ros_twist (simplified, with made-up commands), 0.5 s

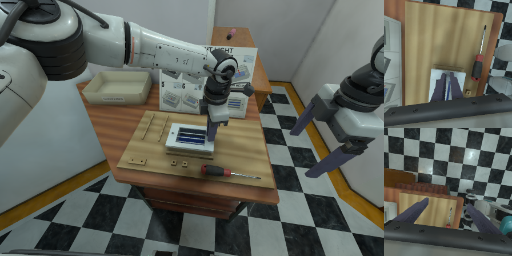R 390 -283 959, 0 0 -100, -100 8 0, 123. L 490 -40 880, 0 0 -100, -98 -19 0, 14. Base. Head 4 48. Camera 149 5 1299, 67 4 -74, 6 -100 0

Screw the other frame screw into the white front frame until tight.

right_twist: {linear: {x: 0.000, y: 0.000, z: 0.000}, angular: {x: 0.00, y: 0.00, z: 0.00}}
right_gripper: {position: 0.123}
left_twist: {linear: {x: -0.002, y: 0.000, z: 0.000}, angular: {x: 0.00, y: 0.01, z: -0.14}}
left_gripper: {position: 0.000}
cmd_vel: {linear: {x: 0.000, y: 0.000}, angular: {z: 0.000}}
head: {pan: 0.00, tilt: 0.00}
